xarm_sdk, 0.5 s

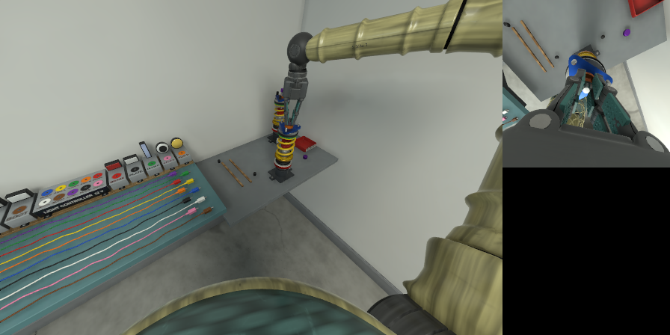R 731 -293 1035, 0 -1 -100, -34 -94 1, 15. Base. Camera 132 -16 1343, 73 -14 -67, -19 -98 0
arm.set_servo_cartesian([730.6, -292.9, 1035.4, 179.7, -0.4, -20.0])
arm.set_gripper_position(112)
base.move(0.0, 0.0, 0.0)

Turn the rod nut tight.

arm.set_servo_cartesian([730.8, -293.5, 1036.1, 180.4, -0.8, -75.6])
arm.set_gripper_position(0)
